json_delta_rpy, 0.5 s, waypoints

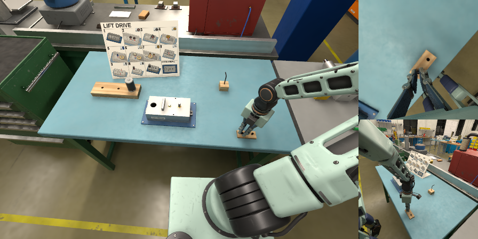R 352 -159 35, 0 0 -100, -66 -75 0, 9. Base. Camera -10 137 692, 54 2 -84, 3 -100 0

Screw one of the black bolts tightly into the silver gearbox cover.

{"arm": {"position": {"x": 9.6, "y": 15.3, "z": 20.0}, "rotation": {"roll": -0.3, "pitch": -0.1, "yaw": 0.8}, "grip": 0.00}, "base": {"forward": 0.6, "left": -0.1, "turn_left": 0.0}}
